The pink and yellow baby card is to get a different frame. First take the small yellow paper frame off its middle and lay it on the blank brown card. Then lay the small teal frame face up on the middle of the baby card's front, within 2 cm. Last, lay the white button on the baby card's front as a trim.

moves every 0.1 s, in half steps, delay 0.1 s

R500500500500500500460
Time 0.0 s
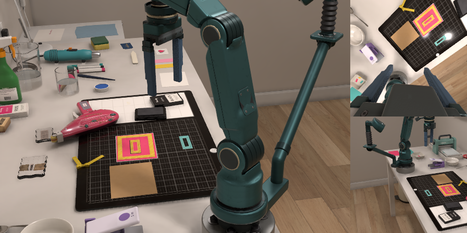C527 R492605493500600500560500580080

R512520516503510501460
R530552541508524505462
R545578562511536507500
R550588570514540508500
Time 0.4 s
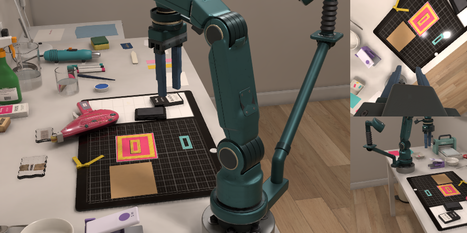C527 R495611497498600503567499575036

R552590574514542508500
R555590574513542506500
R555590574513542506500
R555588574513542506500
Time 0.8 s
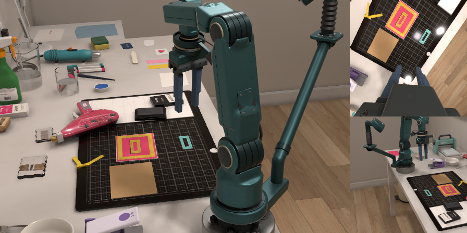C527 R504628510495599511584498555036

R554588573516542507500
R555590574516544507500
R555590574516544507500
R555590574513542506500
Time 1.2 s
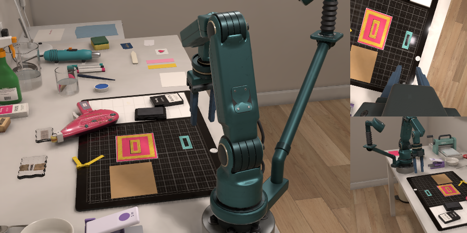C527 R514644524495598521595499530036

R543582558512532504500
R524572532508518502500
R509550511
hold
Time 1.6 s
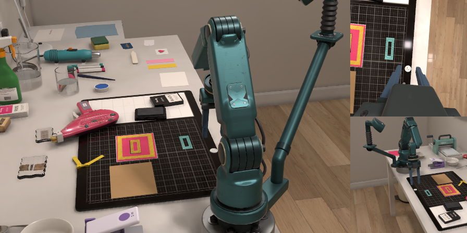C527 R521659533496596527599500513036

hold
hold
R500504500
R498522497500502500500
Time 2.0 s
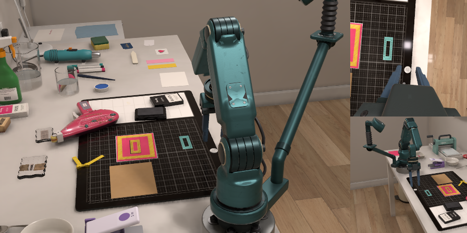C527 R521661533497596528599500512036

R496540493
R496534493
R498518497498500501500
hold
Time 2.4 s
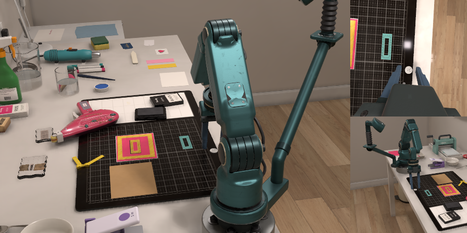C527 R521666532497596528599500512036

hold
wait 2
R500502500
R500504500
R500506500
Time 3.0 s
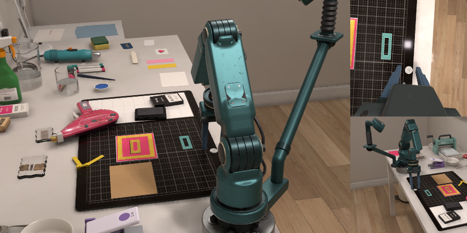C527 R520667532496596527599500512036

R500506500
R500506500
R500504500
R500504500
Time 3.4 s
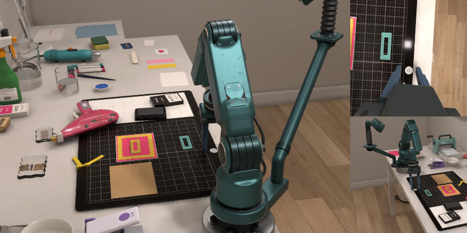C527 R520668532496596527599500512036

R500504500
R500506500
R500506500
R500506500
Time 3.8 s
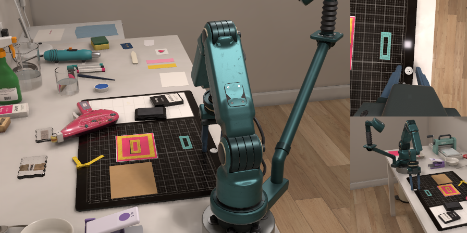C527 R520668532496596527599500512036

R500500500
hold
hold
hold
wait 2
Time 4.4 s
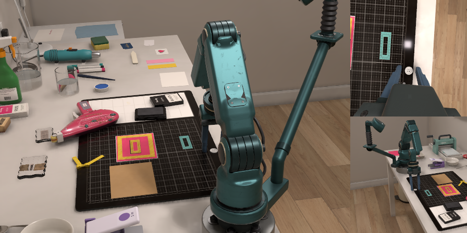C527 R520669532496596527599501512036

hold
R500498500500500500484
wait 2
R500500500500500500497
hold
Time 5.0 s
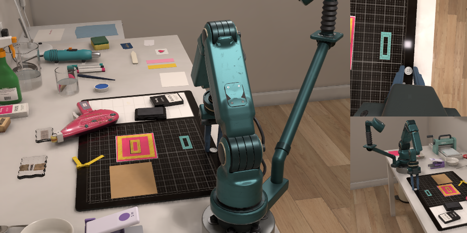C527 R520668532496596527599501512021

R500500500500500500496
R500500500500500500509
hold
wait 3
R500500500500500500510
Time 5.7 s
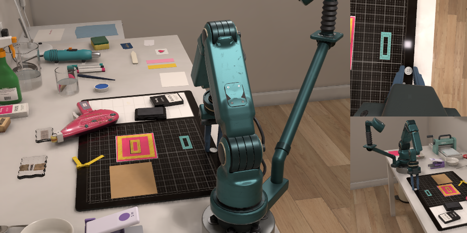C527 R520668532496596527599501512021

R500500500500500500506
R501500502
R499500506
R499500506
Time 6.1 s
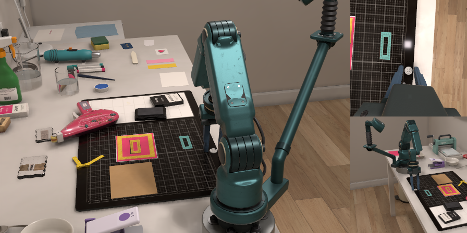C527 R520668532496596527599501512027

R498500504
R499500503
hold
hold
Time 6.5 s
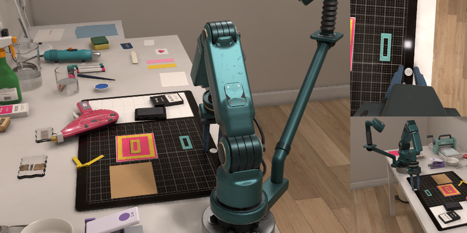C527 R520668533496596527599500512027

hold
R500500500500500500493
hold
hold
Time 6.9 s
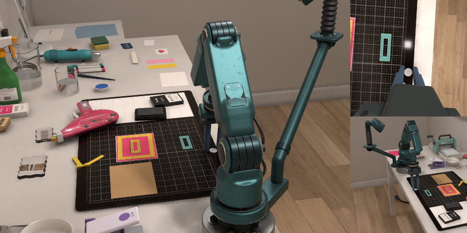C527 R520668533496596527599500512021

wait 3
R494488501502500499500
R482478502
R447478505
R408486507
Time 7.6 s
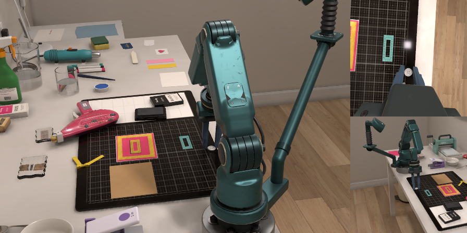C527 R518666533497596528599500512021

R383494508
R374496509500500500500
R374498509
R374496509
